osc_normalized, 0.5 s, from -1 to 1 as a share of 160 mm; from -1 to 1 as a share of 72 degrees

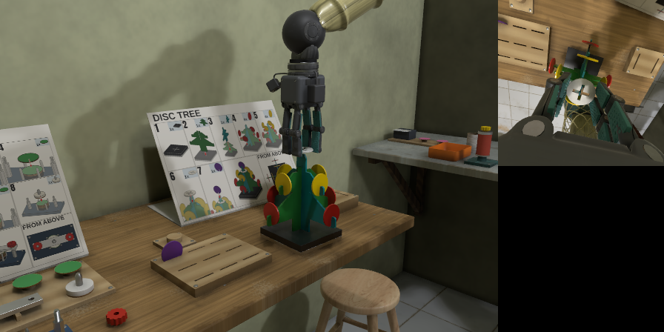R 624 111 216, 0 1 -100, -17 -99 -1, 45. Camera 102 863 411, 65 -72 -25, -75 -67 -2

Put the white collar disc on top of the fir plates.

[-0.003, 0.002, -0.067, 0.000, 0.000, 0.000, 0.30]
